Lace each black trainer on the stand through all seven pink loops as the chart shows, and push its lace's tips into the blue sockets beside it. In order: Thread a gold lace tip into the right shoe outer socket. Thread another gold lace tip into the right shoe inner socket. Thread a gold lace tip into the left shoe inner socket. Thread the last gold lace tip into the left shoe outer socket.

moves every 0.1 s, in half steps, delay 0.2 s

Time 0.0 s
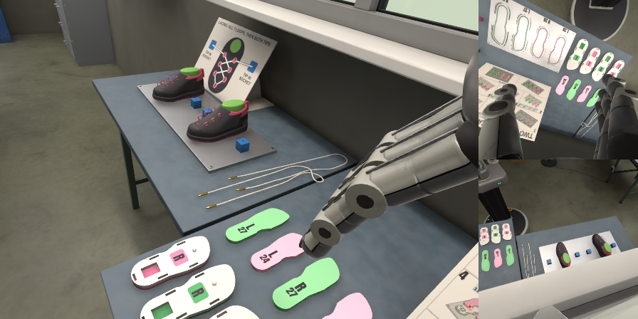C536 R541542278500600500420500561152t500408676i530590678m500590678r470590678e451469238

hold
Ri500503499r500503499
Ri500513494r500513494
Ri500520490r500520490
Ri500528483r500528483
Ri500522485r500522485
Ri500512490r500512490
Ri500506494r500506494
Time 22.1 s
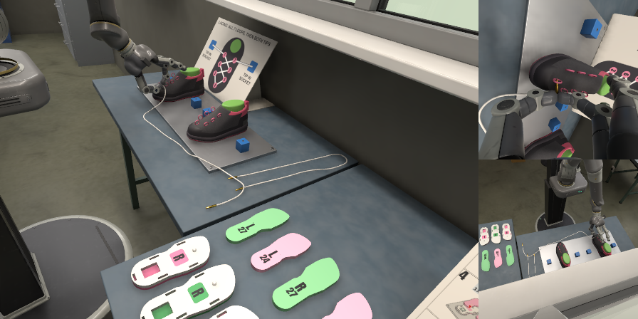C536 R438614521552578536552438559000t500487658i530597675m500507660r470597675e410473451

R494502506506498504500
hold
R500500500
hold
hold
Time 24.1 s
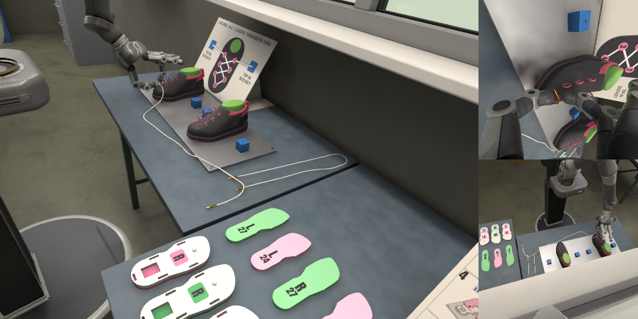C536 R432616527563577510573437528012t500481658i530624657m500517660r470624657e407479470

hold
hold
Rt500504501m500495500
R504504500
Rm500495500
Rt500503501m500495500
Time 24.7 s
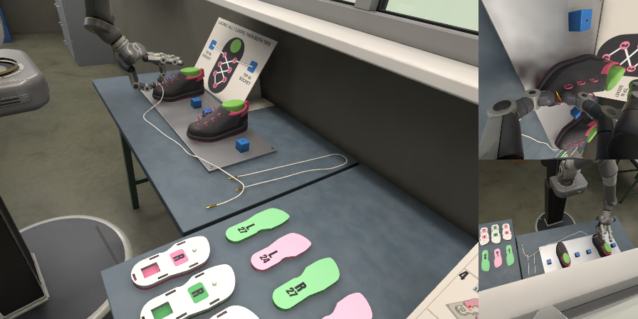C536 R432616527563577510573437528008t500483657i530624657m500515660r470624657e407479471

Rt500503501m500495500
R504500502500500498500m500495500
R500500502499494490500t500500501m500500499
R494500504497488480500t500500499i500499501m500495497r500499501
R488502507490484475500t500501499i500494505m500494496r500494505
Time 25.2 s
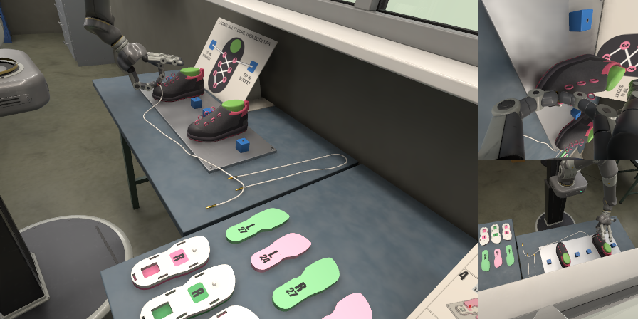C536 R432616528564576510572436528000t500488657i530624657m500509661r470624657e406480472

R485504509480480477500t500502498i500493506m500493496r500493506
R487508509468478498500t500503498i500492506m500493496r500492506
R492512507459480519500t500502499i500492506m500495497r500492506
R496514506458480531500i500492505m500494497r500492505
R497514508458480535500t500503499i500493505m500494497r500493505e505492484
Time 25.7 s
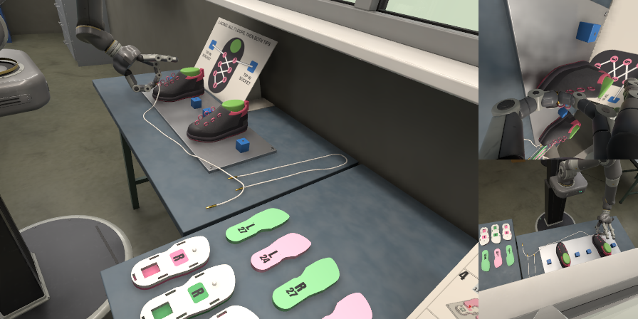C536 R430618530570571509557437553000t500488657i530617663m500508660r470617663e402482480

R495512508468482532500t500504498i500494504m500493497r500494504e501496492
R497510508478486526500i500495504r500495504
R500506502487492515500t500505497i500495503m500492496r500495503
Ri500494503r500494503
R502502500500500502500t500506497m500490495
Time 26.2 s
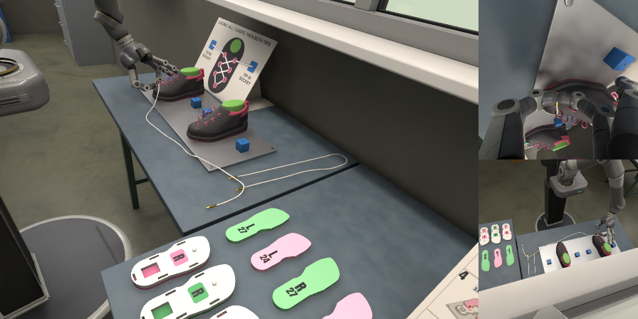C536 R428621531548587494558473577000t500487657i530607670m500508660r470607670e404481477

Ri500495503m500490494r500495503
Rt500507496i500495503m500489494r500495503
R502500498500500500500t500504498i500497502m500493496r500497502
Rt500501499i500501499m500498499r500500499
R500500500t500499500i500503498m500501500r500502499
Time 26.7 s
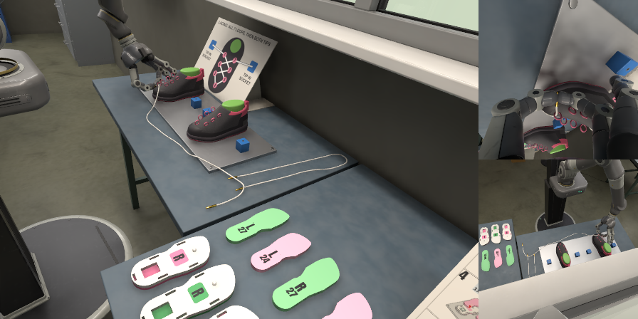C536 R428621531547588493558475577000t500487657i530599674m500508660r470601673e404482477

Rt500497500m500503500
R500498500498498500500t500496500m500504500
R502492498494494502500t500494500i500508495m500508500r500507496
R506488496488490505500t500496500i500514491r500514491
R511488491486488505500i500515490r500516489
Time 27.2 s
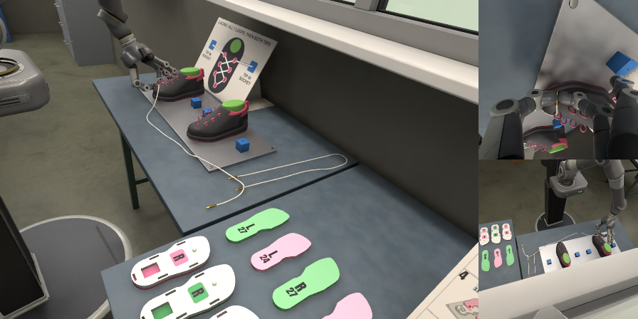C536 R428621531547588493557476578003t500485657i530602673m500511660r470603672e404481477

R513492491486490505500i500512492r500514490
R510496493490494503500i500509494r500509493
R506500498i500507495r500505495
Rt500499501i500505496r500502498
R502502498500500500500r500502498
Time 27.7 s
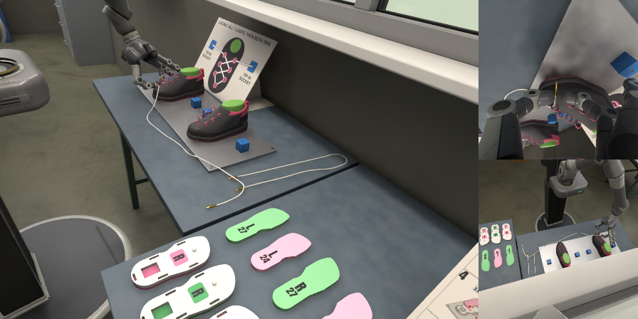C536 R430619529544589487551487585012t500482657i530621660m500516660r470623659e405481476

Rm500501500r500503497
Rr500505496
Rt500504501m500495500r500503497
hold
R502504500
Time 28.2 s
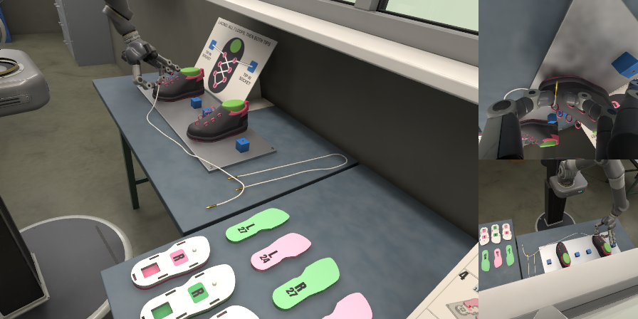C536 R431619529545589487551487585011t500482657i530624657m500516660r470623658e405481476

Rt500504500m500495500r500501499
Rt500503501m500495501
hold
Rt500503501m500497501
Rt500499500m500499499
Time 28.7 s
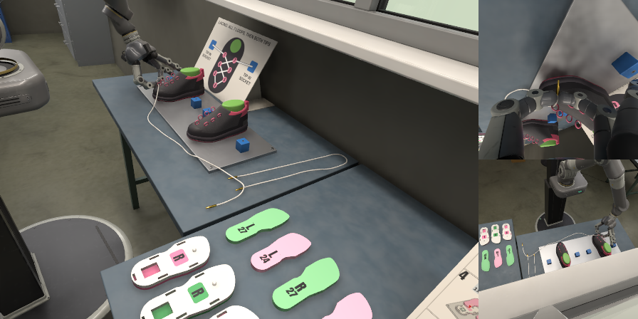C536 R430619529545589487551487585000t500487657i530624657m500509660r470624657e405481476

Rt500502499i500498502m500495497r500496503
R502502500t500504497i500494505m500490494r500493506
R496498502502500502500t500505497i500491508m500489494r500492506
R490496507506502504500i500492507r500492506
R485496511512504505500t500504498i500492506m500493496r500492506
R479504516521508511500t500502499i500492506m500495497r500492505
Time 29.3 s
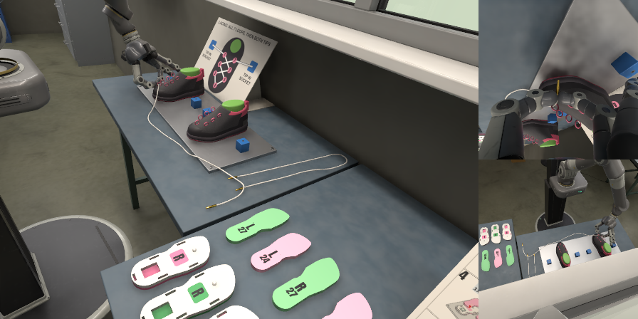C536 R430618530544589488551486585000t500487657i530618663m500509660r470617663e405480475

R475512520529512516500r500492505
R473518522533516520500t500503499m500494497r500492505
R475516520531516518500t500504498m500493496r500492505
R485502515525514510500m500492496r500492504
R500480504514514497500t500505497i500499500m500491495r500491504e491484487
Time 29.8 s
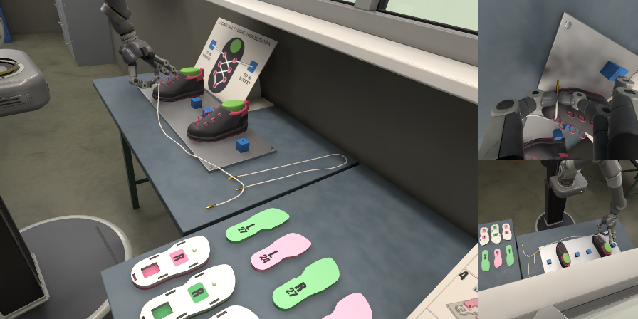C536 R423621535532595506563475573000t500487658i530609670m500508660r470606670e409479469

R517454487496514478500r500493504e464474503
R536440473481512465500
R550442468475514466500t500506497i500495503m500490494
R556456464476518472500t500507496i500493504m500489493
R548480467479516481500
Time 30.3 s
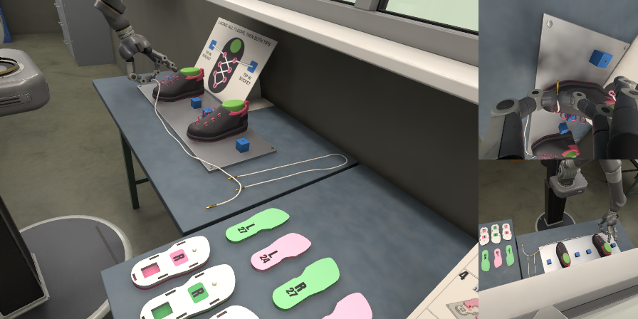C536 R428611532547588501566464565000t500487658i530607670m500508660r470596676e400473470

R532498478485514489500
R517508491i500497501m500489494
R504510500i500497501
R502504500498502498500t500505497i500497501m500491495r500499500
Rt500503499i500496502m500494497
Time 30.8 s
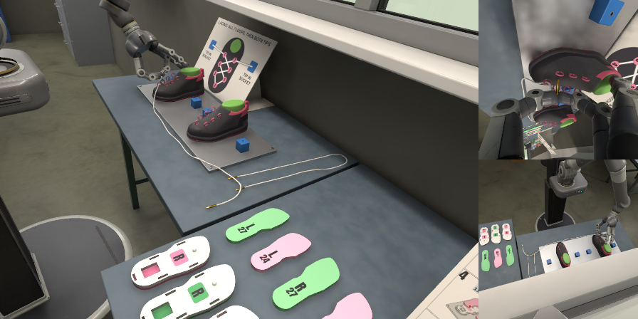C536 R437608526556581484570464562000t500487658i530599675m500508660r470595677e399476474

R500500500i500498501r500501499
Ri500499500r500503499
R498502500500498498500i500501499
R498506506500494496500
R499508512502492494500
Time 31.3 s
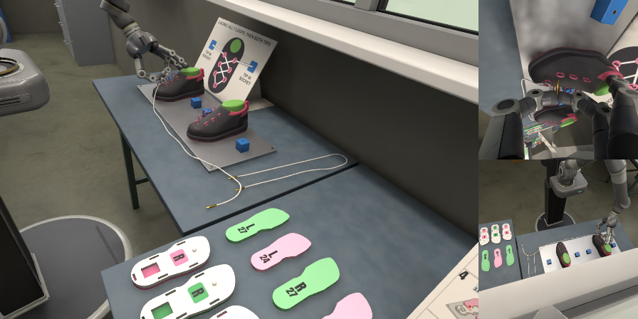C536 R437609526557581483570464562000t500486658i530596676m500508660r470596676e399476475

R497512514508496495500
R497514514512500501500
R499512510514500503500
R499508508512500501500
R498502504506500502500
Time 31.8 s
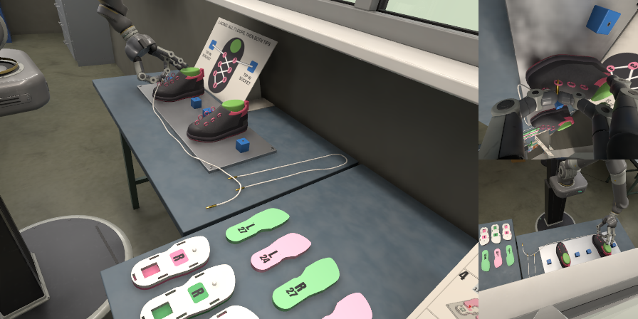C536 R437612530559580490567458562000t500486658i530597675m500508660r470597676e399477476

hold
R500500500
hold
Rt500502499i500501500m500496498
R500498500t500501500i500501500m500499500
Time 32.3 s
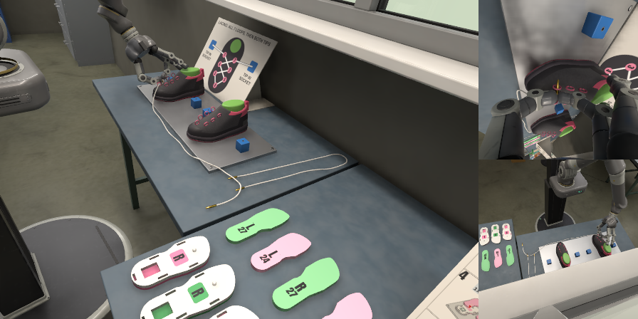C536 R436612530558581494567457560000t500486658i530597675m500508660r470597676e400477476

Rt500499500i500499500m500501500
R498498500t500497500i500499500m500503500
R498496500t500493500i500511494m500509499r500511494
R496494500t500495500i500517491r500517490
R494494502498500498500i500516490m500506500r500516490
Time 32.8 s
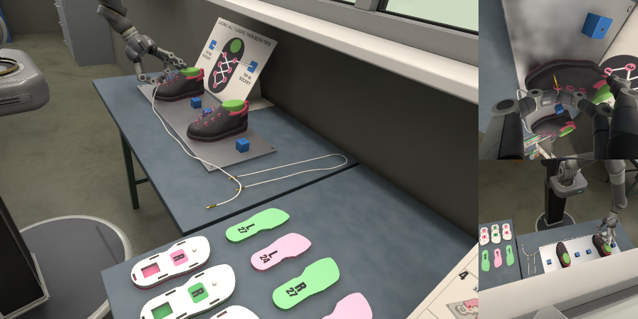C536 R436612531558581494567457560004t500484658i530599674m500511660r470599675e399477475

R489492513487498493500i500516489r500515489
R484496523473498488500i500512490r500512490
R480512531459500487500i500509493r500510492
R480526535453504487500i500503497e477584606
R484538531457510493500i500505496
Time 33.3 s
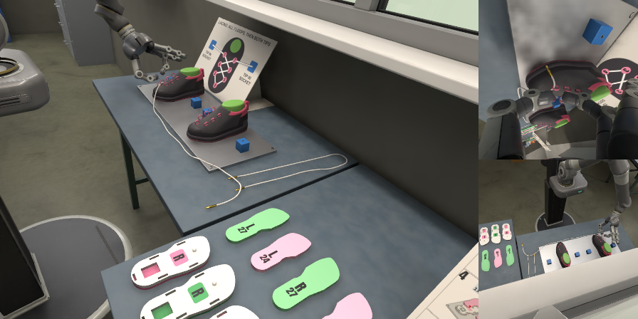C536 R433611535564574480563464568013t500481658i530621661m500517660r470622659e395483487

R489540521468514500500
R495532512482512503500
R496520506492508503500i500501499
R498508502498504502500
hold
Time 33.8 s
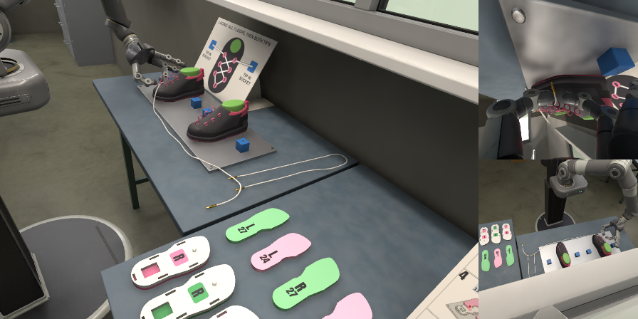C536 R430620540561566456570482569013t500481658i530625657m500517660r470625657e393501504

hold
hold
R505498492507498510500
R511498481511496519500
R516500477510494521500
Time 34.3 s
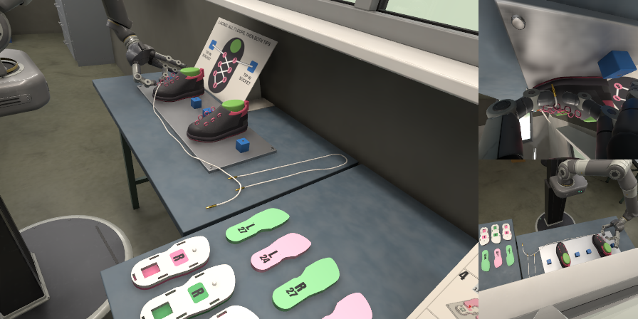C536 R430620539559569457571483569013t500481658i530625657m500517660r470625657e394500502

R515504481507494518500
R509504489503496510500
R505502492500498504500
R504502496
hold
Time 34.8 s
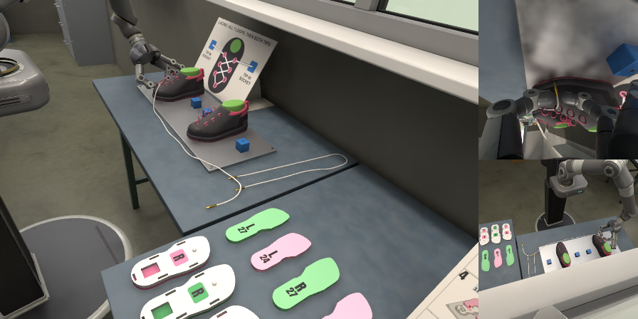C536 R433621535551578463569488571013t500481658i530625657m500517660r470625657e401494494

hold
R506500498t500505500m500495500
R506502496
R508502495m500495500
Rt500503501m500495500
Rt500502501m500495501
Rt500503501
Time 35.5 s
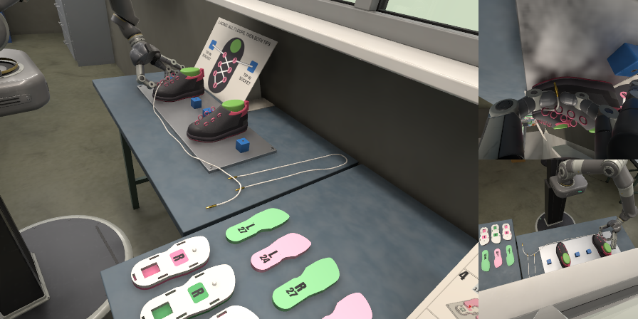C536 R433621535551578463569488571003t500486657i530625657m500512660r470625657e401494494

Rt500503501
R506502496t500500499m500498499
R504500498502502498500t500502498i500496504m500493496r500495504
R500498500506504494500t500504496i500493506m500489493r500493506
R492492505513506491500t500505497i500493506r500493506
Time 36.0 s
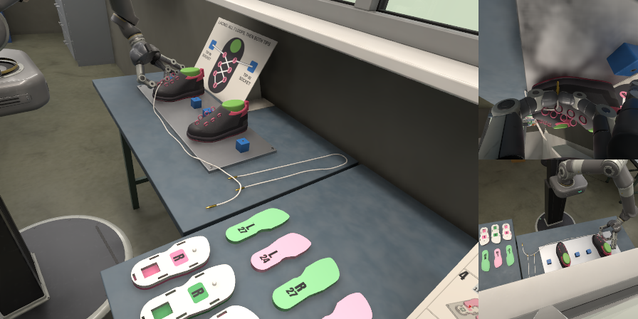C536 R433621535551578463570487571000t500487657i530624657m500509660r470624658e401494494

R483490513525508488500t500507497i500492506m500489494r500492506e497480486
R477494520541508491500t500506497i500492506m500490494r500492506
R473500522556506498500t500507496i500492506m500489493r500492506
R471502522562502504500t500506497i500492505m500490494r500492505e520460438
R471504520561502506500t500506496i500492505m500489493r500492505e543478433
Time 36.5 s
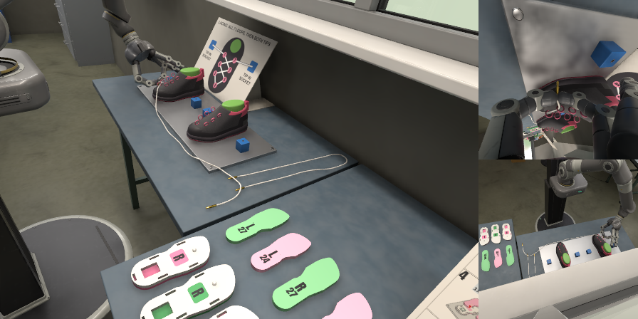C536 R429620540556582485572461557000t500487658i530612667m500508660r470612667e401487487

R475504518551494508500i500493504r500492504e544486439
R481500515537480509500t500507496i500492504m500488493r500492504
R486490507510460503500r500493504
R496484496482440497500i500494503r500493503
R503482490467432492500i500494503e463460481
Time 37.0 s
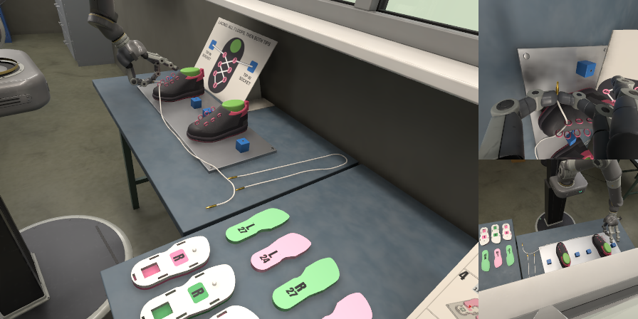C536 R423619545549584524567446551000t500487658i530601674m500508660r470600674e408481473

R507482487463434493500e436454497
R505480492465438492500e426458503
R506480494469442492500e436466503
R505482492473446494500e460478497
R505484492475448494500
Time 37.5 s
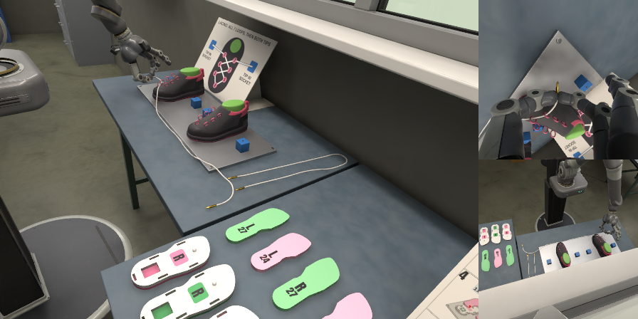C536 R424614542540588524517467593000t500487658i530595676m500508660r470595676e392471471

R505486492475448494500
R507486489475448494500
R505484490475446494500
R509484487473440490500
R515486487473434486500
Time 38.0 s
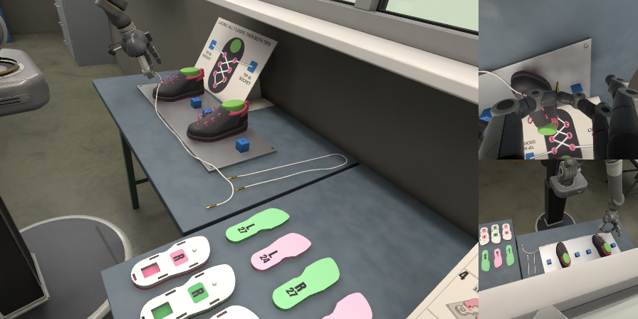C536 R425610539534591522466490594000t500487658i530595676m500508660r470595676e392467466

R519486485471430484500
R523486480468424478500
R529488480466422476500
R539492483466426476500
R545496489471434480500
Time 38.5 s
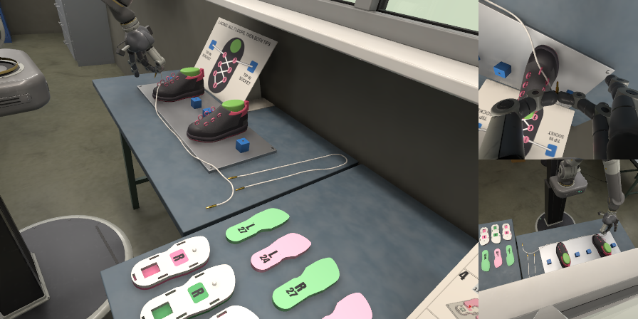C536 R431606535536591519415524547000t500487658i530595676m500508660r470595676e393466461

R544504495479450485500
R536508499487468489500e522512500
R522510500494484494500e516510501
R510508499e506506504
Rt500506497i500499500m500490495r500499501e500500502
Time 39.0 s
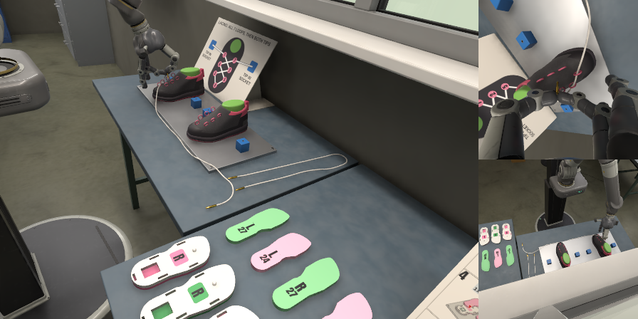C536 R441607533539590519408540504000t500487658i530595676m500508660r470595676e398468460

R500500500502500498500t500504498m500494497
Rt500503498i500501499r500501500
Ri500502499
R500500498496494500500i500503499r500502499
R500502494490472499500r500502499
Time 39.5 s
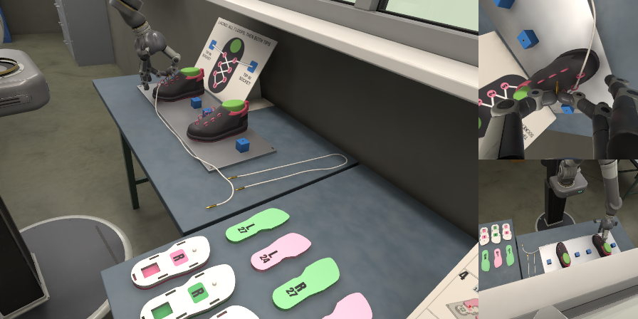C536 R441608533540589519409540504000t500486658i530595676m500508661r470595676e397468461

R499502490484450499500t500504498m500494496r500501499
R499504486482438497500t500505497i500499500m500493495
R503506484482442495500m500491495r500499500
R509508485486466495500t500506497i500498501m500490494r500499501
R513508485489490493500t500507496m500489493
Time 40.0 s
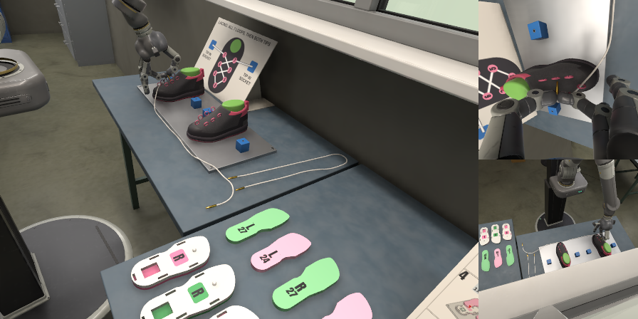C536 R441609530533592522418540459000t500486658i530596676m500508660r470596675e400468456

R511508487489500491500m500488493r500499501
R507504491489500491500m500489493
Rt500506496i500499500m500490494r500499500
Rt500504498m500493496r500498500
Rt500503498i500501500m500495497r500500499
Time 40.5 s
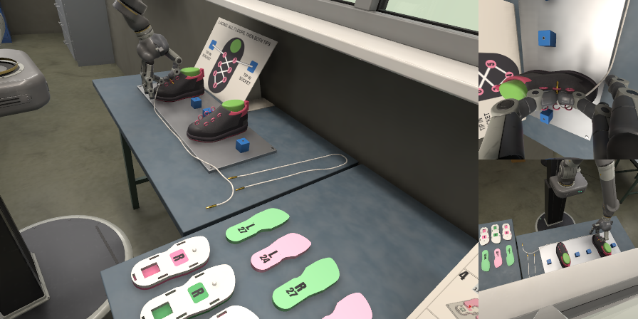C536 R444610527538591516423541451000t500486658i530595676m500508660r470595676e400469459

Ri500502499r500502499
Rt500502499m500496498r500502499
Rt500501500i500499500m500499500r500500501
R500498500t500499500m500501500r500498501
R500496500t500497500m500503500
R500496498t500493500i500513493m500509499r500513493
R500494494506502506500t500495500i500520489r500517491
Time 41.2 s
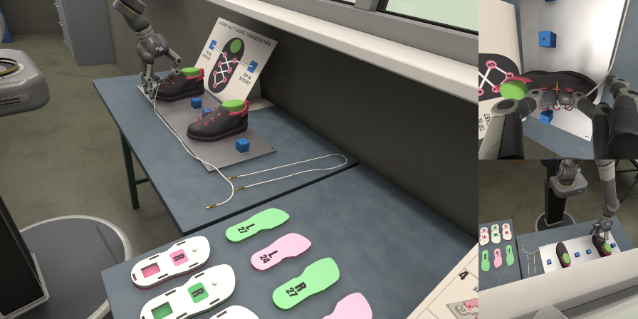C536 R444610527538591516423541451000t500486658i530595676m500508661r470594676e400469459

R501492492513502511500i500520488m500506500r500517491
R505492488517498515500i500517488r500516489
R505496488519494519500i500511491r500514489
R505498490521494519500i500508494r500511491
R507500489521494519500
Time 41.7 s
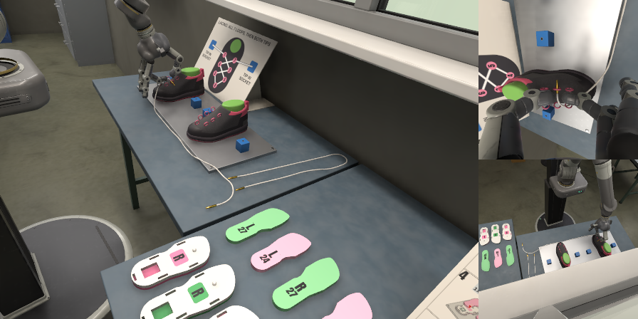C536 R444608525530592525420539455012t500481658i530618662m500517660r470615664e402467449

R507504491519492519500i500502498
R507504491517492517500
R508506493517494517500i500501499r500501499
R508508495517494519500i500503497
R510512495516492521500i500503497
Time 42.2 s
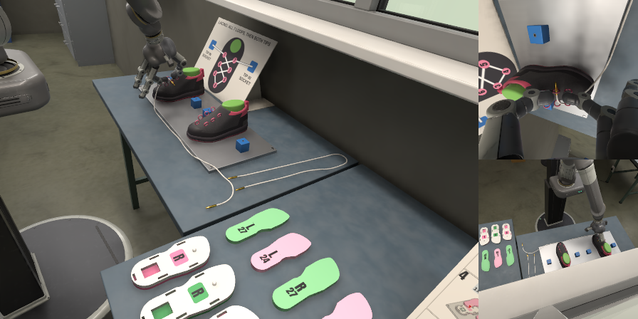C536 R445609523513590542416532456013t500481658i530621660m500517660r470624658e418476428

R512516495514492523500i500504496
R510518497512492523500
R506518502509494519500i500505496
R505516508507496514500
R501514510505498508500
